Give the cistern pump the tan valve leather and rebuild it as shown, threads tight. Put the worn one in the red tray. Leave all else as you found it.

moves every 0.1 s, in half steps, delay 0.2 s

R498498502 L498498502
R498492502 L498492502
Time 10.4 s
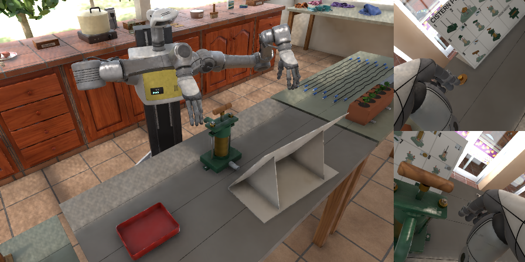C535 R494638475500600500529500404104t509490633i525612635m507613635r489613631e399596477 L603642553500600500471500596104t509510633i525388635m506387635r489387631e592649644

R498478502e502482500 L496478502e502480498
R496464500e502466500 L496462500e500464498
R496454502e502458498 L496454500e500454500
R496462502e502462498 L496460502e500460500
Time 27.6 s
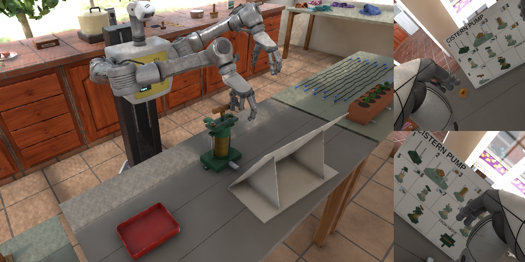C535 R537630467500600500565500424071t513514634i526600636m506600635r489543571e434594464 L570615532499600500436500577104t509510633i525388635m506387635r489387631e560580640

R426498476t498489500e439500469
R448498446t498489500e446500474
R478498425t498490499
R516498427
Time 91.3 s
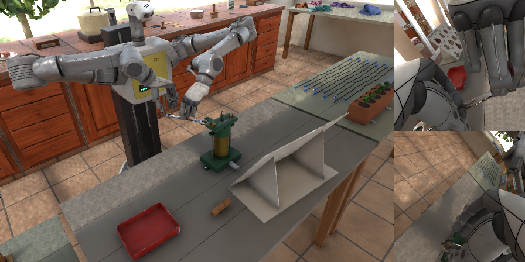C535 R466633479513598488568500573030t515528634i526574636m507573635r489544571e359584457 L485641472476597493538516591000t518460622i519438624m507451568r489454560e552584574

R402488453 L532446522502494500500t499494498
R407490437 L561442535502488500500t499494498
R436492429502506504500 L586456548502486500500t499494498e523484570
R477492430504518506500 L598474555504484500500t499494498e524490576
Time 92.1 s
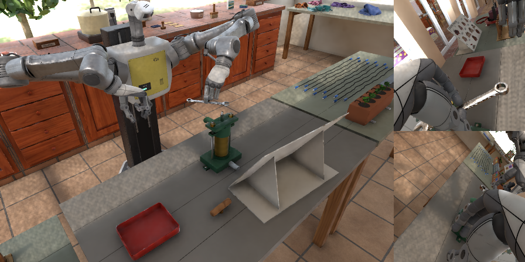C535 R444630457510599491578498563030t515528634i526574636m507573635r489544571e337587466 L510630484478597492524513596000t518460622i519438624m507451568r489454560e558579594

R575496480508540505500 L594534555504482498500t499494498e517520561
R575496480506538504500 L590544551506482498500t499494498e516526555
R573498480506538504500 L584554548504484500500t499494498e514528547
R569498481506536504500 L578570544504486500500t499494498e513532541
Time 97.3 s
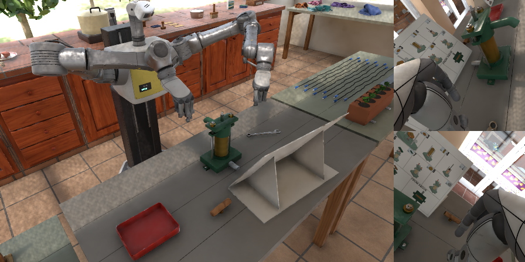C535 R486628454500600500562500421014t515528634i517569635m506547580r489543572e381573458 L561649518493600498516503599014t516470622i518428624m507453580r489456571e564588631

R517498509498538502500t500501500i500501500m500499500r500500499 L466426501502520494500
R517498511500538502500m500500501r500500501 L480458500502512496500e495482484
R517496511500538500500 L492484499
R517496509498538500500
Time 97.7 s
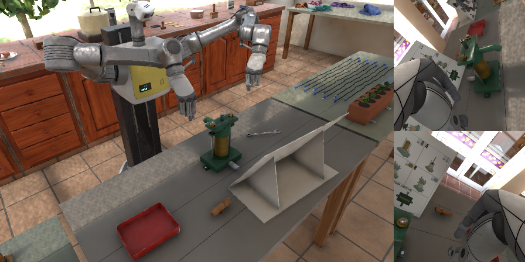C535 R490628455500600500538500407005t516535633i517564634m507547579r489544570e392570459 L554631518499600499532501595014t516470622i518428624m507453580r489456571e562583629

R517496509498538500500
R519496509500540500500e562486521
R517498509500538500500e560486523
R517498509500538502500
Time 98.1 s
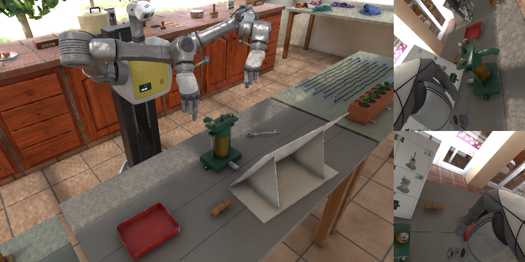C535 R494627457500600500511500401011t515532634i517570635m507547581r489544572e403568462 L553629518500600499534501594014t516470622i518428624m507453580r489456571e562581629

R517498509498538500500
R517496507498538500500
R515496507500538500500e555488534
R515498509500538500500e556478544
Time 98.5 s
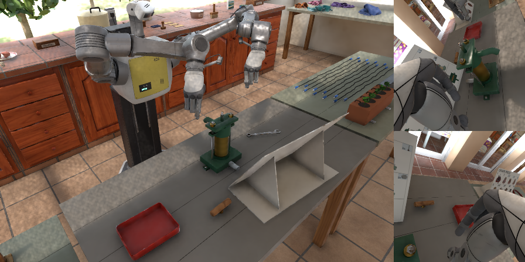C535 R498627458500600500483500402011t515532634i517570635m507547581r489544572e415565467 L553629518500600499534501594014t516470622i518428624m507453580r489456571e562581629

R517496509500538500500e556474550
R517496509500538500500e558480550
R517496507500538500500e558484552
R515496507498538500500e558490552 L496498500
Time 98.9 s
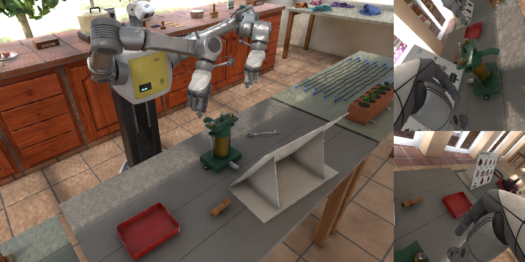C535 R502627460500600500456500410011t515532634i517570635m507547581r489544572e425561475 L553629518500600499534501594014t516470622i518428624m507453580r489456571e562581629

R515496507498538500500e558494552
R515498509500538500500e558502550
R517496509500538500500e558508550
R517498507500538500500e558514548
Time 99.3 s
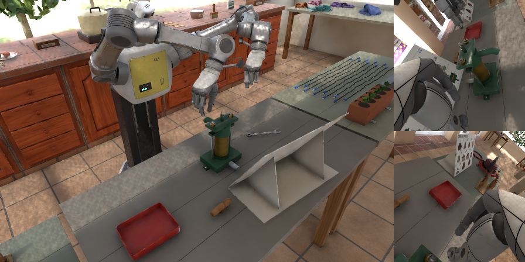C535 R506627461500600500433500426011t515532634i517570635m507547581r489544572e436558485 L553629518500600499534501594014t516470622i518428624m507453580r489456571e562581629

R515500507500538500500e558520546
R515506507500538500500e557528540
R513516507500532500500e550536524
R506534504500520500500
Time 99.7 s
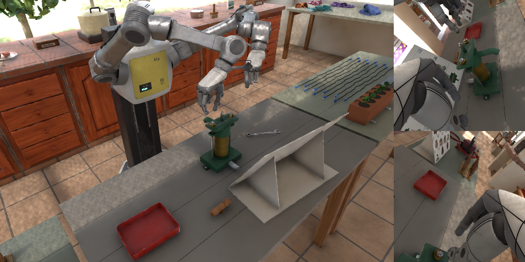C535 R510627463500600501415500447011t515532634i517570635m507547581r489544572e446559495 L553629518500600499534501594014t516470622i518428624m507453580r489456571e562581629

R498542500
R496528500
R494510500
hold
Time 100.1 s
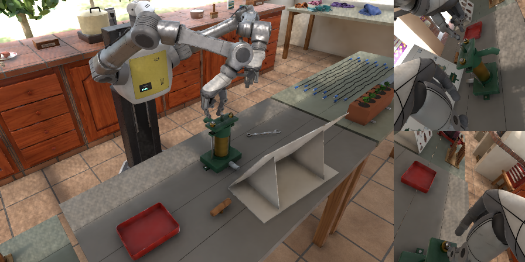C535 R512633464500600501408500461011t515532634i517570635m507547581r489544572e453564498 L553629518500600499534501594014t516470622i518428624m507453580r489456571e562581629

hold
hold
R498498500
R496498498 L496498498
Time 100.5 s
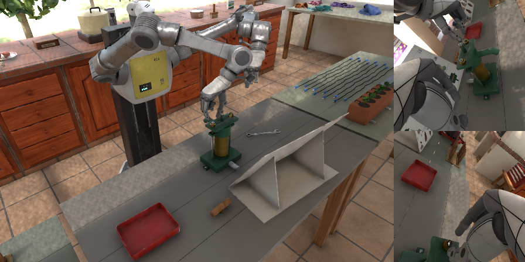C535 R512634464500600501408500461011t515532634i517570635m507547581r489544572e453564497 L553629518500600499534501594014t516470622i518428624m507453580r489456571e562581629

L494498496
R494498498
hold
hold
hold
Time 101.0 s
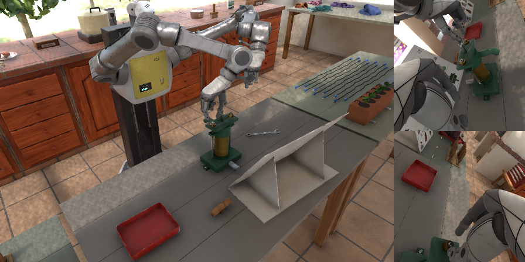C535 R512634463500600501408500461011t515532634i517570635m507547581r489544572e452564497 L553629517500600499534501594014t516470622i518428624m507453580r489456571e562581628

R496512502498500500500
R496526502
R496530502
R496522500
R496510500
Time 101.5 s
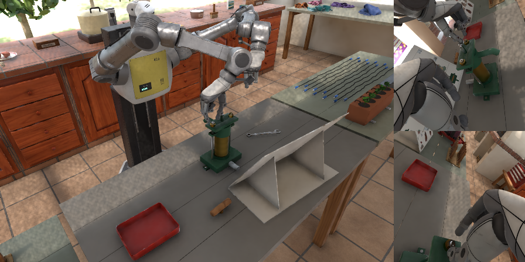C535 R512637463500600500408500461011t515532634i517570635m507547581r489544572e453565497 L553629517500600499534501594014t516470622i518428624m507453580r489456571e562581628

hold
hold
hold
R496500500
R496500500500498500500t501503500i500497500
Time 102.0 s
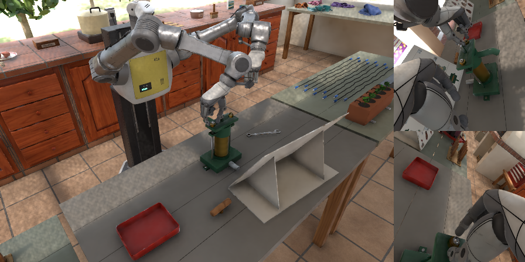C535 R512640464500600500408500461011t515532634i517570635m507547581r489544572e453566496 L553629517500600499534501594014t516470622i518428624m507453580r489456571e562581628

Rt501505500i500496500
Ri500496500
R496498500500502500500t501504500i500495500
Rt500503500i500495500
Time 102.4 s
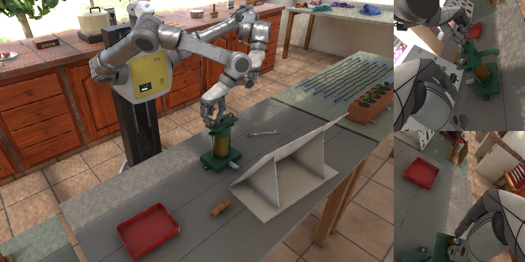C535 R512640463500600500408499460006t516535634i517567635m507547581r489544572e453566496 L553629517500600499534501594014t516470622i518428624m507453580r489456571e562581628

Rt500503500i500495500
R496498502500494498500t500502499i501497499
R496498502500484498500t500506498i501493497m500500498r500500498
R496500500500472500500t500506498m500500496r500500497
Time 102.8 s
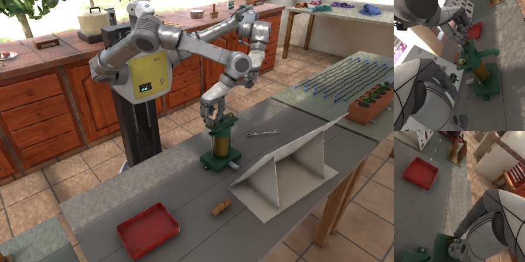C535 R512640463499600500408499460003t516537634i517564636m507547581r489544572e453566496 L553629517500600499534501594014t516470622i518428624m507453580r489456571e562581628

R498498500500458500500t500508498i501491497r500500497e486482499
R498498500500438500500t501509497i502490497m500500497r500500497
R496498500500414498500t501510497i502489497m500500497r500500497
R496498500500396498500t501511497i502487496m500500497r500500497e427456467
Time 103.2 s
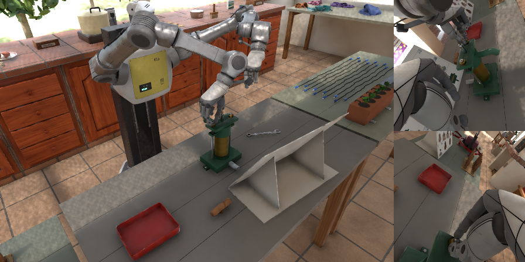C535 R512640463500600500420499440001t517538634i517564635m507547577r489544569e450562496 L553629517500600499534501594014t516470622i518428624m507453580r489456571e562581628

R496498500500388498500t501511497i502486496m500500497r500500497
R498498500500388498500t501513496i502486495m500500497r500501497
R498500500502390498500t501513496m500500497r500501497e407492437
R496500500502390498500t501513496m500500497r500501497
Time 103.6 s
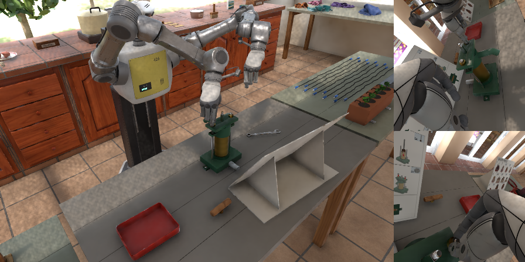C535 R511640464499600499482499402000t517539634i517563636m507548574r489544565e436553490 L553629517500600499534501594014t516470622i518428624m507453580r489456571e562581628

R496500500502388498500t501514496m500500497r500501498e404520427
R498500500502388498500t501513496m500500497r500501498
R498500500504388498500t501513496m500501497r500501499
R496500498504394498500t501513496r500501499e438538451
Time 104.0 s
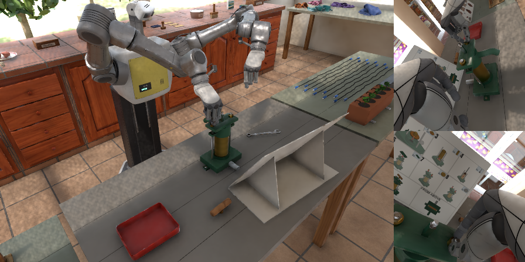C535 R511640464499600499558500418000t517539634i517563635m507548570r489545561e416553477 L553629517500600499534501594014t516470622i518428624m507453580r489456571e562581628

R498500498502406498500t501513496
R498500500502416498500t501513496e477548462
R500500502502416498500t501513495e483592437
R500500500502412500500t501513495e494630424
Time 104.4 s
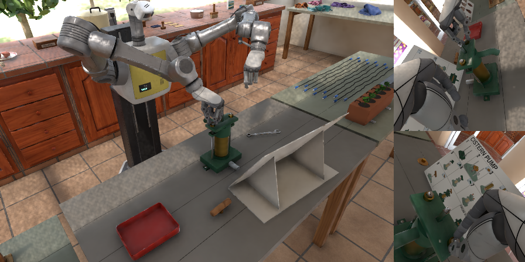C535 R511640464499600499597500477001t517539634i517563635m507549568r489546560e403559468 L553629517500600499534501594014t516470622i518428624m507453580r489456571e562581628

R498500498502408500500t501514495
R498500498502400502500t501514496
R498498500502392502500t501514496
R498500500502386502500t501514496
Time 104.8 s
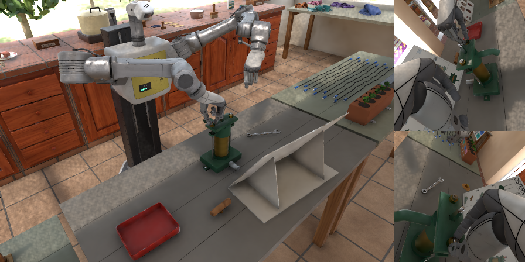C535 R511640463500600499592500539001t517538634i517562635m507549567r489546560e401580455 L552629517500600499534501594014t516470622i518428624m507453580r489456571e562581628

R498500500502386502500t501514495e620556523
R498500500502386502500t501514495
R498500502500404504500t501513495
R498500502500444504500t501513496
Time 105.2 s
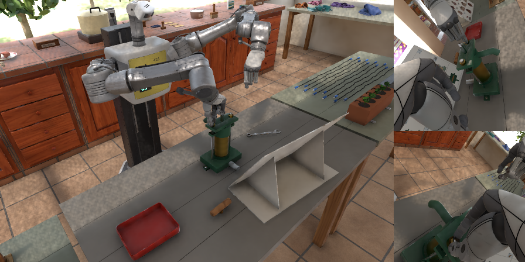C535 R511640463501600500536499593001t517539634i517563635m507549567r489546560e417595454 L553629517500600499534501594014t516470622i518428624m507453580r489456571e562581628

Rt501513496
Rt501514495
Rt501514495
R498500502498500502500t500508498i501492498
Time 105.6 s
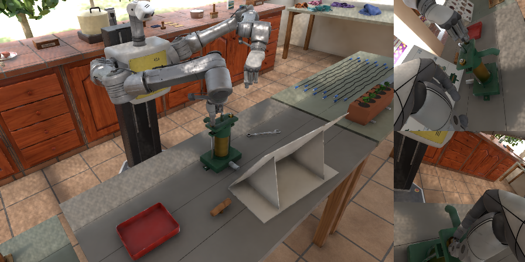C535 R511640463501600501502499600001t517538634i517562635m507549567r489546560e431599460 L553629517500600499534501594014t516470622i518428624m507453580r489456571e562581628

Rt500501500i500499500
R498500502498498500500t500499500i500501500
hold
R498500500500518500500t500500499i500501500
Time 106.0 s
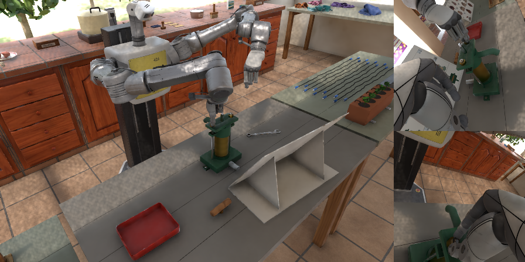C535 R511640464500600501502499600003t516537634i517563636m507549567r489546560e432599460 L553629517500600499534501594014t516470622i518428624m507453580r489456571e562581628

R498498500500562500500t500499500i500501500e440486473
R494498500500600500500t499497500i499505500
R492498501500616500500t499495500i499506500m500500502r500498504e383460465
R492498501500616498500t499495500m500498508r500499506
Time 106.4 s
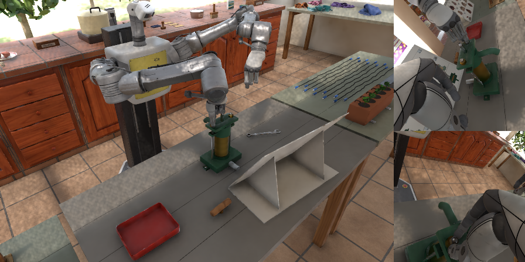C535 R512640463499600500529501596005t516536634i517565636m507549567r489546560e427598458 L553629517500600499534501594014t516470622i518428624m507453580r489456571e562581628

R496496500500612496500t500498500i500502500m500499505r500499506
R498496502500608496500m500499508r500499506e431426511 L500500502
R498498504502600496500m500500506r500499505e456410529
R496498504500592496500r500499504
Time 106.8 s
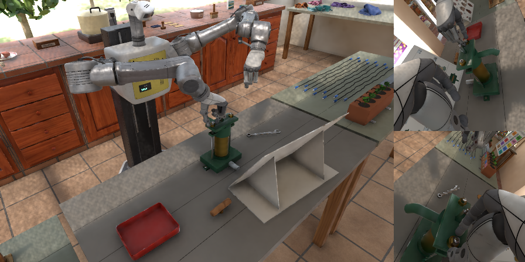C535 R512640463498600500589502545012t515531634i516570636m507547573r489545566e405587453 L552629517500600499534501594014t516470622i518428624m507453580r489456571e562581628

R496498502500588496500e499424540
R496498502498588498500m499500502
R496498502498590498500
R498498502498600498500
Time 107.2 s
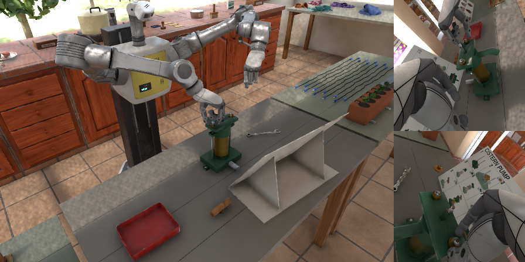C535 R511640463500600501598501481011t515531634i517570635m507547579r489544571e400569460 L553629517500600499534501594014t516470622i518428624m507453580r489456571e562581628

R500498500498610498500e573468542
R500498500498616500500
R500496502498618502500e608468568
R498498502496618502500
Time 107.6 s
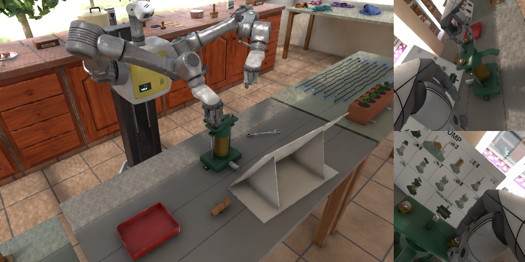C535 R511640463501600501561500420011t515531634i517570635m506547580r489544571e408562467 L553629517500600500534500594014t516470622i518428624m507453580r489456571e562581628

R496498500496618502500
R496498500498618502500e610512568
R496498500498618504500e610520574
R496498502498618504500
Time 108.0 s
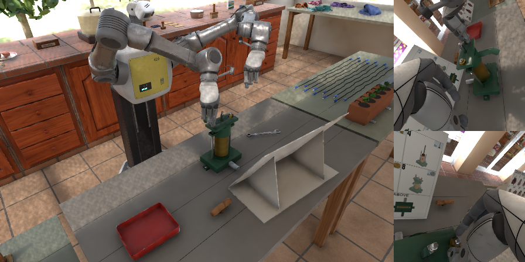C535 R512640463502600501482501402011t515531634i517570635m506547580r489544571e428558479 L553629518500600499534501594014t516470622i518428624m507453580r489456571e562581628

R498496504498616504500e594550555
R496498502498580504500
R496498502498536502500
R494498500e515510509
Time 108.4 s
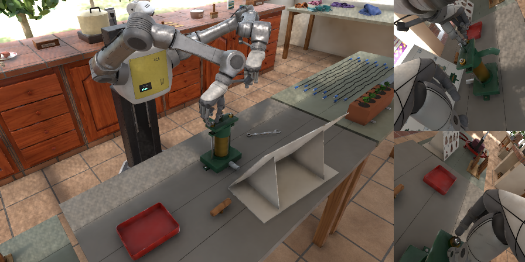C535 R512640463501600500416501446011t515531634i517570635m506547580r489544571e447563491 L553629517500600499534501594014t516470622i518428624m507453580r489456571e562581628

hold
hold
hold
hold
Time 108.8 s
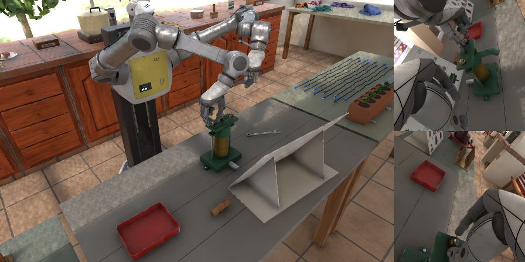C535 R511640464500600499412500452011t515531634i517570635m506547580r489544571e451565494 L552629517500600499534501594014t516470622i518428624m507453580r489456571e562581628

Rt501502500i500497500
R496498500500498500500t501504500i500495500
R496498500500500500500t501504500i500495500
R496498500500502500500t500504500i500495500
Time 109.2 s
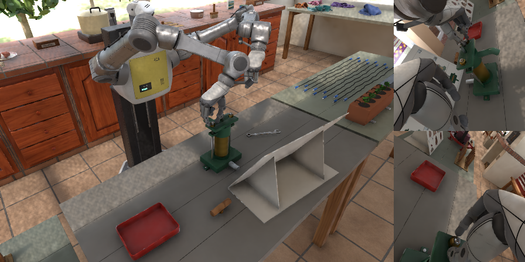C535 R512640464500600499412500452010t516532634i517569636m506547580r489544571e451565494 L553629517500600499534501594014t516470622i518428624m507453580r489456571e562581628

Rt501504500i501494500
R498498500500498500500i500499499
R498500500500490500500t500501500i500500499
R496500502500478500500t500504499i501493498m500500499
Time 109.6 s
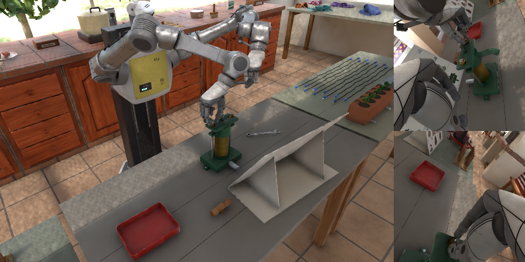C535 R511640463500600499412499453003t516537634i517564636m506547580r489544571e451565494 L553629517500600499534501594014t516470622i518428624m507453580r489456571e562581628

R496498500500464500500t500506498i501489498m500500497r500500497
R496498500502450498500t500505498m500500496
R496498500502426498500t500506498r500500497
R498500500500404498500t501508498i502489497m500500497r500500497e436464471
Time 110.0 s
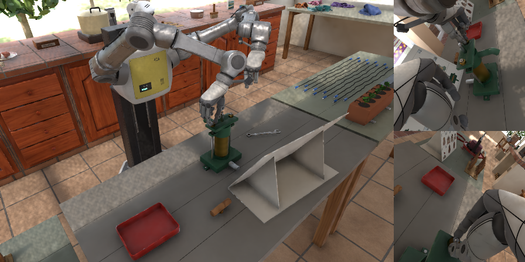C535 R511640463499600499423499437001t516538634i517563636m506547579r489544570e449563493 L553629517500600499534501594014t516470622i518428624m507453580r489456571e562581628

R498500500500394498500t501510497i502489496m500500497r500500497
R496498502500392498500t501511497i502488496m500500497r500500497
R496500502502392498500t501512496i502487495m500500497r500501497e409492439
R498500502502390498500t501513496i502486495m500500497
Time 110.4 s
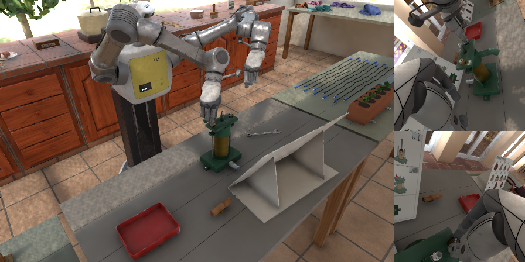C535 R511640463500600499479499402001t516538634i517562636m506547575r489544566e436556488 L553629518500600499534501594014t516470622i518428624m507453580r489456571e562581628

R498500502502390498500t501513496i503485495m500500497r500501498
R496500500502390498500t501513496m500500497r500501498e408532431
R496500500502390498500t501513496i503484494m500500497r500501498
R496500500502392498500t501513496m500501497r500501498
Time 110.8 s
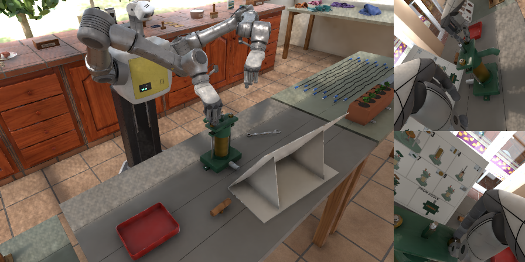C535 R512640464499600499554500416000t517539634i517563636m507548571r489545563e416556475 L553629517500600499534501594014t516470622i518428624m507453580r489456571e562581628

R498500500504402498500t501513496
R498500500504410498500t501513496r500501499
R498500500502414498500t501513496e487570455
R498500500502414500500t501513496i502485495e497616436
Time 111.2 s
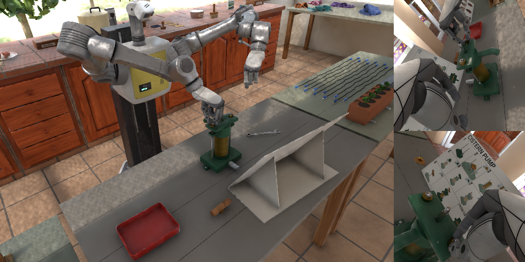C535 R512640464500600499597500474001t517538634i518562636m507549568r489546561e402562465 L553629517500600499534501594014t516470622i518428624m507453580r489456571e562581628

R498500500502410500500t501514496i502486495e515632439
R496500498502400500500t501514495
R498500500502394500500t501514495
R498500500502390502500t501514495
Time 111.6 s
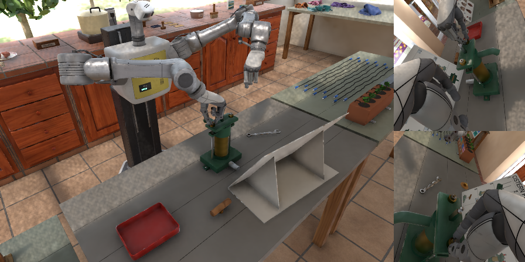C535 R512640463500600500593500536001t516538634i518562636m507549568r489547560e400581455 L553629517500600499534501594014t516470622i518428624m507453580r489456571e562581628

R498500500500390502500t501514496e616552521
R498500500500390502500t501513496
R498500502500398502500t501513496e626512552
R498500502500432504500
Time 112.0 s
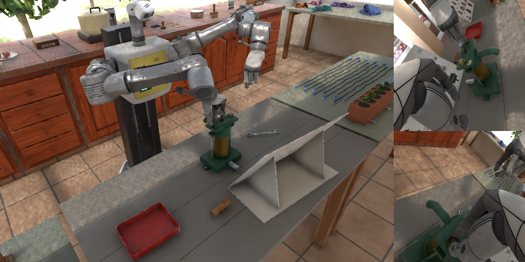C535 R511640463501600500541499591001t517538634i518562636m507549568r489547560e416596454 L553629517500600499534501594014t516470622i518428624m507453580r489456571e562581628

hold
hold
hold
R498500500498500502500t501507498i501493498
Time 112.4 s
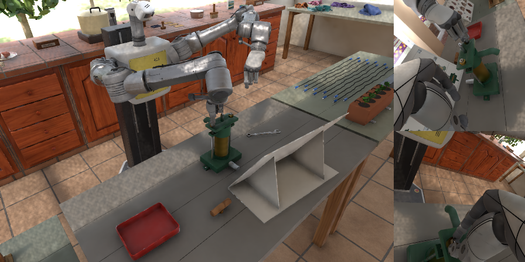C535 R511640464501600502502498600001t516538634i518562636m507549568r489547560e432598460 L553629517500600499534501594014t516470622i518428624m507453580r489456571e562581628

R498500500498498500500t500499500i500499500
Ri500501500
R498498500498508500500t500499500
R498500500498548502500i500501500
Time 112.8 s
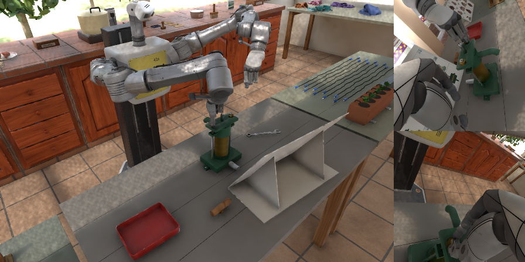C535 R512640464500600501501499600003t516536634i518562636m507549568r489547560e432598460 L553629517500600499534501594014t516470622i518428624m507453580r489456571e562581628

R496498498500590500500t500499500i500501500e409484459
R492498499500614498500t499495500i499505500m500500501r500500501
R492496501500618498500t499494500i499508499m500501504r500498505e386450475
R494498502502614496500t499496500i498507499m500499507r500497507e403436493
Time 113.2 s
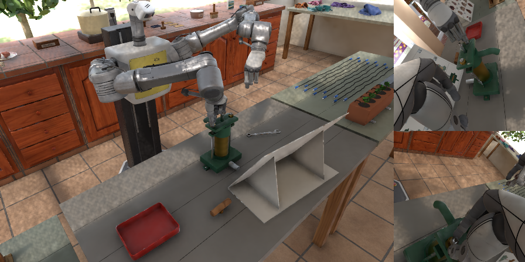C535 R512640463499600500542501591006t516535634i518565636m507549568r489547560e423596456 L553629517500600499534501594014t516470622i518428624m507453580r489456571e562581628

R498498502500610496500t500499500i499503500m500497506r500497507
R498498502500602496500t500501500i499499500m500499506r500499506e450414526
R498496504500592496500i500498500m500500505e477404542
R496496502500588496500t500501500
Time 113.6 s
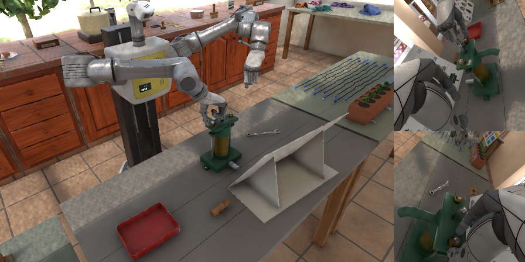C535 R512640463498600500594501533013t515530634i516572636m507547575r489543568e403583455 L553629517500600499534501594014t516470622i518428624m507453580r489456571e562581628

R496498502500588498500r500500501
R496498502498590498500m500500502
R498498502498596498500m500500501
R498498502498608498500e567466543
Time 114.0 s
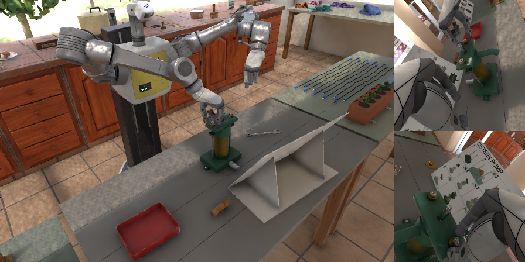C535 R511640464499600501596501470011t515531634i516570635m507547579r489543571e401566463 L553629517500600499534501594014t516470622i518428624m507453580r489456571e562581628

R498498502498616500500
R500496502496618502500e606466568
R500498502496618502500
R498498500496618502500e614492573
